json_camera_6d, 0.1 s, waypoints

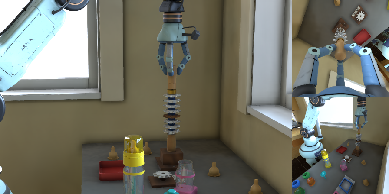R 83 -83 1427, 0 98 17, -96 5 -28, 25, tips 0 -20 146, 17 10 146, -18 11 146. Camera 1261, 0 -98 -18
{"arm": {"position": [0.083, -0.083, 1.427], "rotation": [0.290, 0.167, -0.943, -0.957, 0.052, -0.285], "gripper": 0.025, "thumb": [0.000, -0.020, 0.146], "index": [0.017, 0.010, 0.146], "middle": [-0.018, 0.011, 0.146]}}

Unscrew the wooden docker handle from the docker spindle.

{"arm": {"position": [0.083, -0.083, 1.426], "rotation": [0.256, 0.168, -0.952, -0.967, 0.046, -0.252], "gripper": 0.024, "thumb": [0.000, -0.021, 0.146], "index": [0.018, 0.011, 0.146], "middle": [-0.019, 0.011, 0.146]}}
